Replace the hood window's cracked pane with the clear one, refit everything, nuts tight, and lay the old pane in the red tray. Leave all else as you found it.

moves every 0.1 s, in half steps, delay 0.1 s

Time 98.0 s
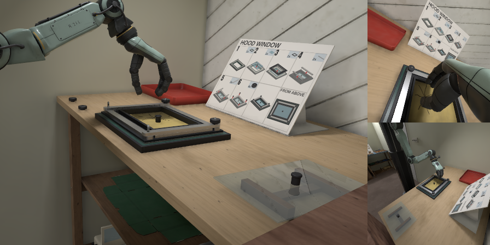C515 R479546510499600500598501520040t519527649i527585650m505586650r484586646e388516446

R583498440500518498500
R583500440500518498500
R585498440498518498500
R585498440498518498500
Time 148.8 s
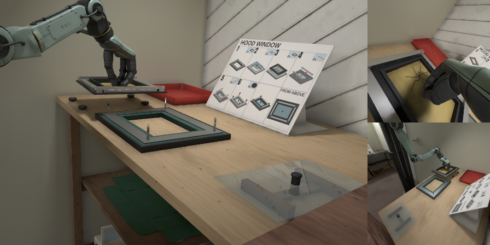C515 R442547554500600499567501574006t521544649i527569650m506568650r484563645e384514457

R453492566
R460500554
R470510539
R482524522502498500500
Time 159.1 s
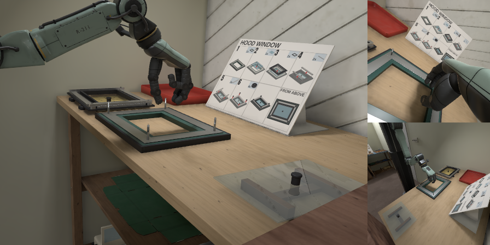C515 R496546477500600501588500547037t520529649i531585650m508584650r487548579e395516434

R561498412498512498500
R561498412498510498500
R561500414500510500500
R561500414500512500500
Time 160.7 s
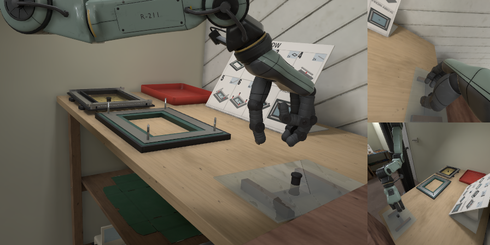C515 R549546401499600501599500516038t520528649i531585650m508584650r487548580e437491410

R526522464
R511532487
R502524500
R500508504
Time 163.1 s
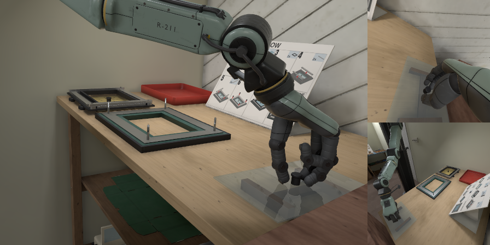C515 R556561392500600500599500512023t520535649i531577650m508576650r487548580e447477405

Rt500504500i500495500m500495500
Rt500504500i500495500m500495500
Rt500504500i500495500m500495500
Rt499505500i500494500m500495500
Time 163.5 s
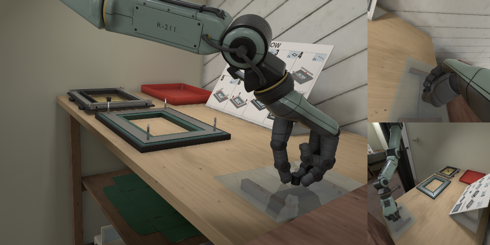C515 R556561392500600500599500512012t520539649i531570650m508570650r487548580e447477405

Rt499500500i500494500m500499500
Rt500504499i499498499m500498499
Rt501509497i499497498m500496497r500500497
R500498500t501512496i499497498m500495497r500500496
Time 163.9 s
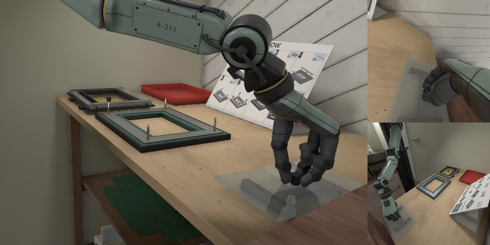C515 R556561392500600500599500512010t519540649i531568650m508569650r487548579e447477405

R500488500t501509497m500496498
R500472500r500500497
R498454504m499496498r500500497
R493438507r500500497
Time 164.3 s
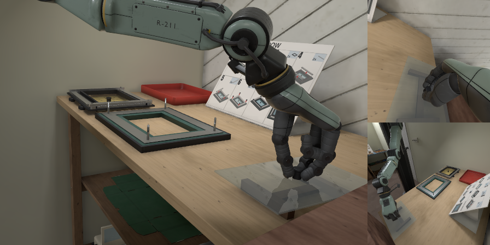C515 R556557392500600500599500512008t520541648i531568650m509569650r487548575e446479405

R486444519500492500500t501509497i499496498m499495498r500501497
R476460534500484500500t501510497i499495498r500501497
R462480552500474502500t501511497m500495498r500501497
R453492568502468502500r500501497
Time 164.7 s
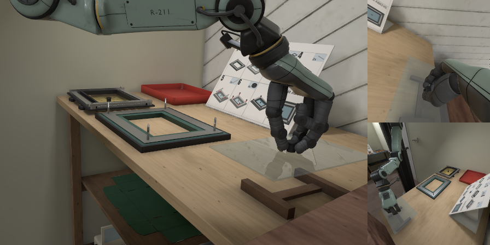C515 R552546398501600499598499520007t520542648i531568650m508568649r487549571e440486408

R448498575502464502500
R446500577500464502500
R446500577500464500500t500510497r500502499
R446500577502464500500
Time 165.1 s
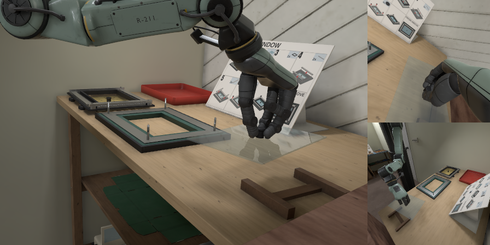C515 R539546416501600499588500548007t520542648i531568650m508568649r487551568e431497414

R446500577502464502500
R446500577502464502500
R446500577502462502500
R446500577502462502500
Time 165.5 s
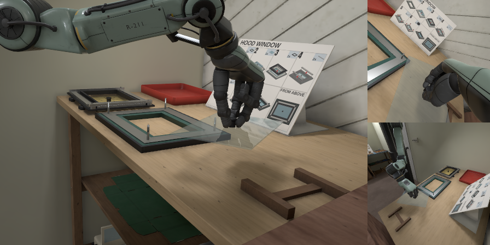C515 R527546433501600499571500571007t520542648i531568650m508568649r487552568e425502419

R446500577502464502500
R446500577502464502500
R446500577502464502500
R446500577500464502500
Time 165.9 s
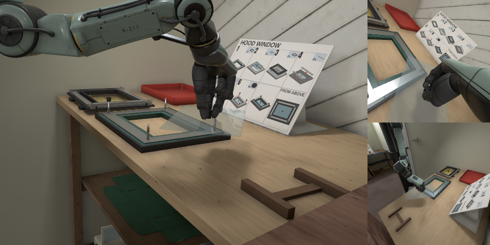C515 R515545450500600500549500587007t520542648i531568650m508568649r487552568e420505425

R446500577500464502500
R446500579502464502500
R446500579502464500500
R446500577502464500500
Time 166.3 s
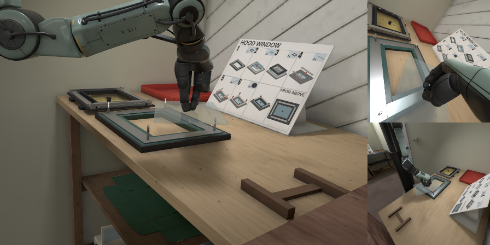C515 R505546465500600499527500596007t520542648i531568650m508568649r487552568e418506429

R446500575502464502500
R448500575500464502500
R450498573500466502500
R453498566502470502500
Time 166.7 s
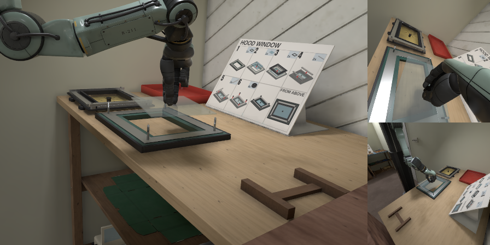C515 R493546482500600499500501600007t520542648i531568650m508568649r487552568e416507435

R465506551502476500500
R477516532502484500500
R488534515
R498550504500498502500
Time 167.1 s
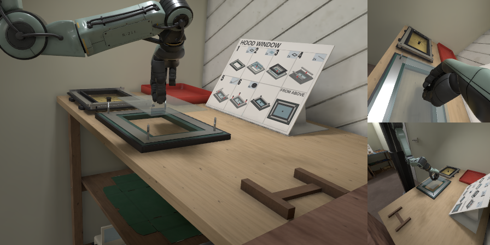C515 R486550492500600500484500599007t520542648i531568650m508568649r487552568e415507440

R500546500
R500530500
R498514500
R498502500
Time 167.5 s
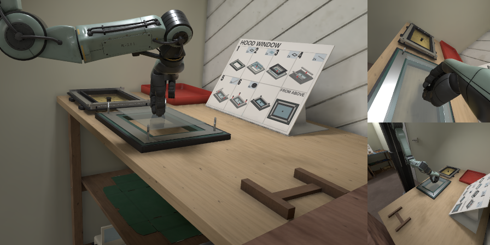C515 R486557492499600500483500599007t520542648i531568650m508568649r487552568e414508440

hold
hold
R498502500502500502500
R494506499502498504500
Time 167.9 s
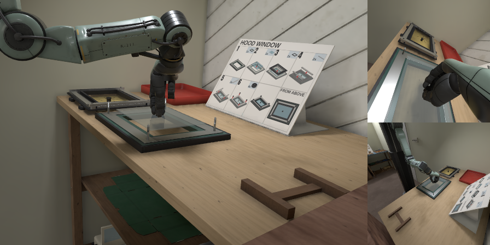C515 R486557493499600500483500599007t520542648i531568650m508568649r487552568e414508440

R492506499501498506500i498494498
R494506499501500506500
R494506499499500506500
R496506500500500504500
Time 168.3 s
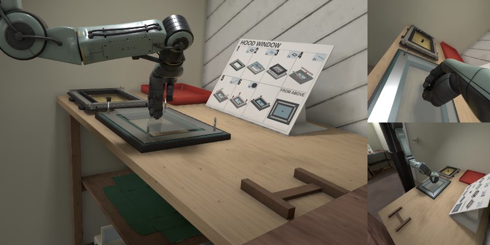C515 R484559492494600501483499598007t520542648i530569650m508568649r487552568e415507440

hold
R502502500
R508500497
R515500495
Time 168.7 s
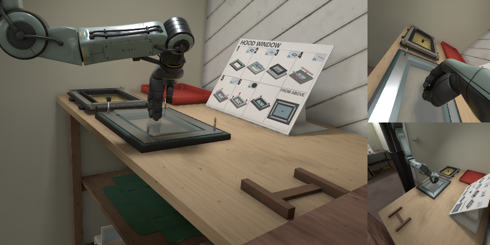C515 R485560492494600501483498598007t520542648i530569650m508568649r487552568e416507440

R517502496500500498500
R512504497501500494500
R504504498499500492500
R500504502499500490500
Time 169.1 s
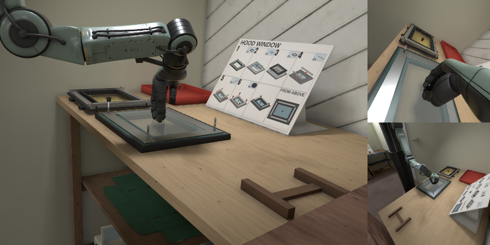C515 R487561492496600501482499598007t520542648i531569650m508568649r487552568e417506440

R499504506
R497502510
R493500505
R492500499
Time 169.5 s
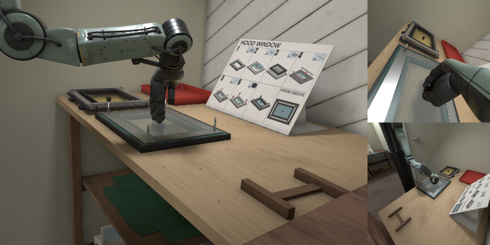C515 R486562492499600500482500598007t520542648i530568650m508567649r487552568e415507440

R495500493
R501498490
R504500496
R504500502
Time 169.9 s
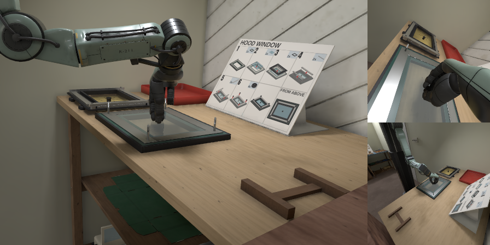C515 R486562491499600500482500598007t520542648i530569650m508568649r487552568e414508439

R502500504
hold
hold
hold
Rt500505499i499497499m500498499
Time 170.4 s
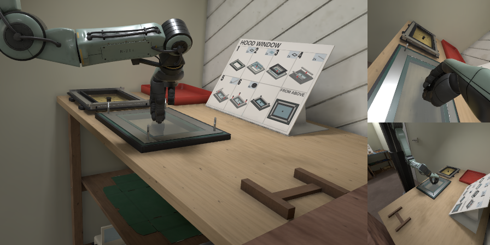C515 R486562492500600500482500598009t520541648i531569650m508568650r487552568e414508440

Rt500499500i500499500m500499500
Ri500501500m500501500
Rt500499500
Ri500501500m500502500
Rt500499500i500502500
Rt500495500i500506500m500506500r500500501
Rt500489500i500511500m500511500r500498505
Rt500484500i500512500m500514500r500499506
Rt500481500i500511500m500512500r500499506
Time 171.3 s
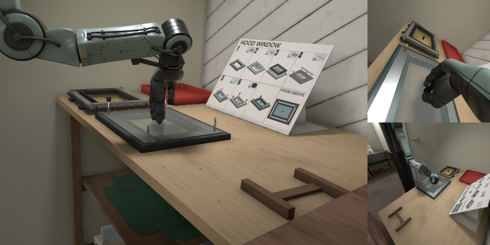C515 R486562492500600500482500598025t520534648i531578650m508578650r487551571e414508440

Rt500481499i500510500m500510500r500499506
Rt500486499i500511500m500510500r500498505
Rt500495500i500512500m500509500r500498504
Rt500502501
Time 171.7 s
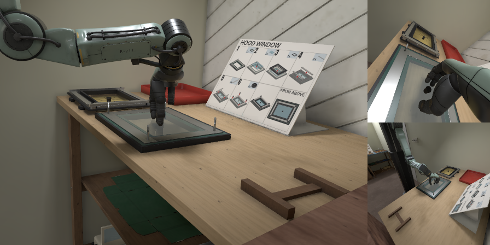C515 R486562492500600500482500598060t520513647i531592650m508592650r487549578e414508440

Ri500503500m500504500
Ri500499500
R500492500
R500478500m501500500
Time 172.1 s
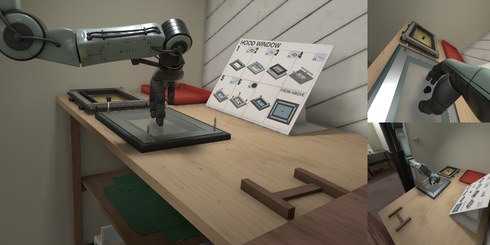C515 R486562492499600500482500598062t519516649i531597650m508597650r487548579e414508440

R499456506m500499500
R495434514
R489434529500506500500
R483454547498520502500
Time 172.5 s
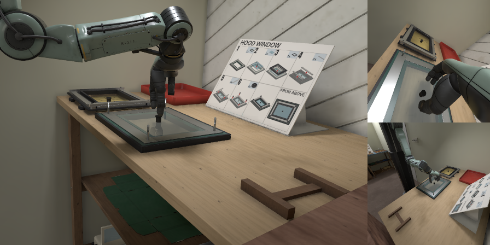C515 R486550494500600500483500599061t519516649i531596650m508596650r487548579e414508441

R477476564496530504500
R472490578496532504500
R469496583496532502500
R469500585498534500500
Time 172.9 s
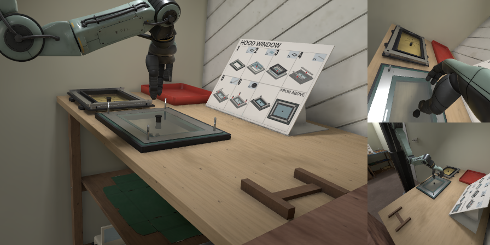C515 R480546509497600497505503600061t519516649i531596650m508596650r487548579e409509447

R467500583498534500500
R467500585498534502500
R469500585498532502500
R471500585496532500500
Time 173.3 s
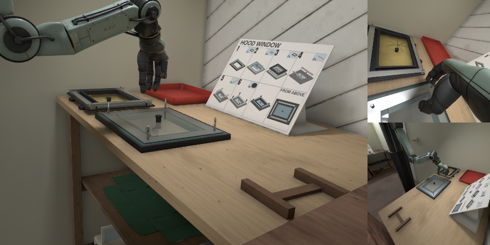C515 R473546528495600495531506595061t519516649i531596650m508596650r487548579e403510454

R469500587496534500500
R467500585498534500500
R469500585498532500500
R469500585498532500500
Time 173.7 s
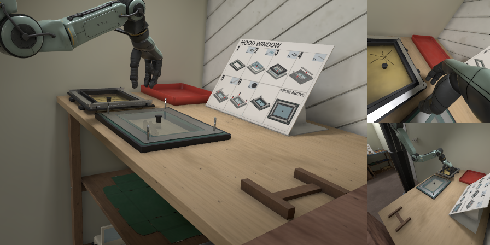C515 R467546545493600494552509585061t519516649i531596650m508596650r487548579e401508461

R469500585496534502500
R469500585496534502500
R469498583498532500500
R470500581498532500500
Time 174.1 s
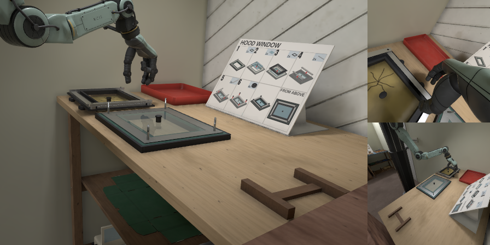C515 R459546566489599492574513566061t519516649i531596650m508596650r487548579e400500478

R473512572498528500500
R480530554498520500500
R489540533498512500500
R495538514500506500500
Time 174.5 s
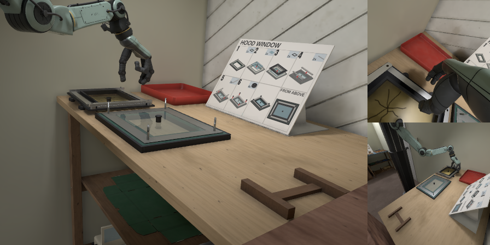C515 R455549579488599492584514552061t520516649i531596650m508596650r487548579e399493488

R500528500
hold
R500502498
hold
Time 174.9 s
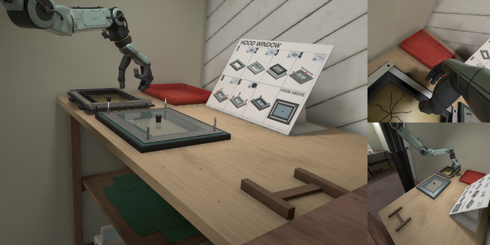C515 R454555581488599493586515550061t520516649i531596650m508596650r487548579e399492490

hold
R500510500
R500520498
R500528498
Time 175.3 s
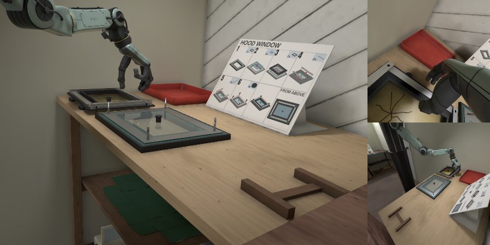C515 R454556581488599493586514550061t520516649i531596650m508596650r487548579e399492490

R500532500
R500530500
R498522500
R500512498
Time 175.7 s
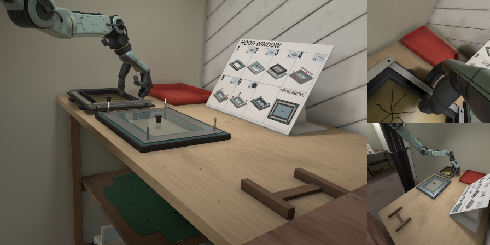C515 R454562581487599492586515550061t520516649i531596650m508596650r487548579e399492490

R500504498
hold
hold
R500498500502500496500t500503500i500497500m500497500
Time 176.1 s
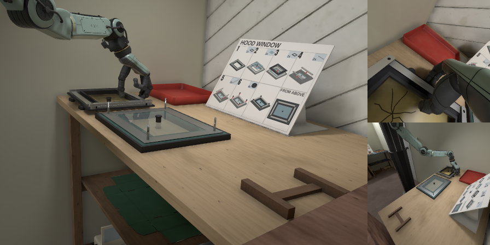C515 R454564581487599493586515550061t520516649i531596650m508596650r487548579e399492490

R498496500505500494500t500505500i500495500m500495500
Ri500495500
Rt500504500i500495500m500495500
Rt500504500i500495500m500495500
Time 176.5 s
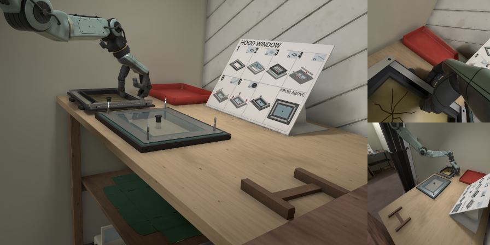C515 R454564581490599495586511550051t520521649i531591650m508591650r487548579e398494488

Ri500495500m500495500
Rt499500500i500499500m501500500
Rt501519496i499492498m500492497r500500499
Rt503538489i498483496m499483494r500500496
Rt505549481i498475493m499476491
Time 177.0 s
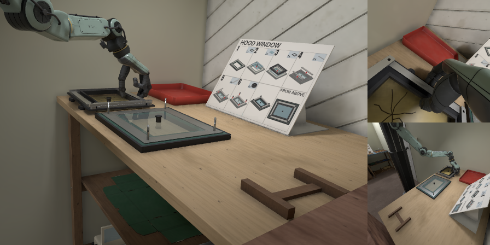C515 R454564581490599495586511550046t520524648i531588650m508588649r487548579e398494488

Rt505548482r500500496
Rt506549481i498473493m499475491r500500497
R502498500r500500497
R502494500498500502500r500501497
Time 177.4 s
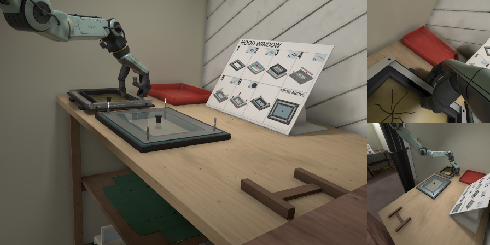C515 R454564581490599495586511550044t520525648i531588650m508588649r487548574e397494488

R502490502498500504500
R502486502497498506500r500501497
R502480500495500508500
R500478498495500508500i497475493r500501497
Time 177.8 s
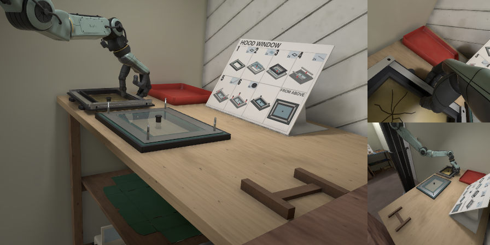C515 R454563581488599493585514550044t520524649i531587650m508587649r487549570e399492490

R500482500
R500486500497500506500
R500484500495500508500t505551480m499477493r500502499
R500486500495500508500
